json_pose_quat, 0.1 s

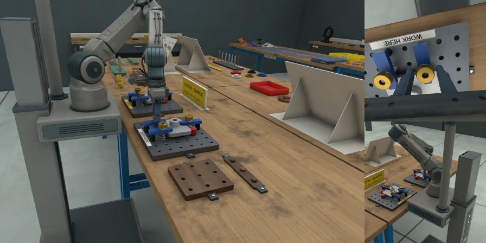R 295 -194 84, 1 1 -100, 7 100 1, 42. Base. Camera 59 -1112 460, 32 86 -39, 94 -34 3
{"arm": {"position": [0.295, -0.194, 0.084], "rotation": [0.003, 0.034, 0.999, 0.003], "gripper": 0.042}, "base": [0.000, 0.000, 0.000]}

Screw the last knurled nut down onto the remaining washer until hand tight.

{"arm": {"position": [0.296, -0.194, 0.084], "rotation": [0.006, -0.213, 0.977, 0.000]}}
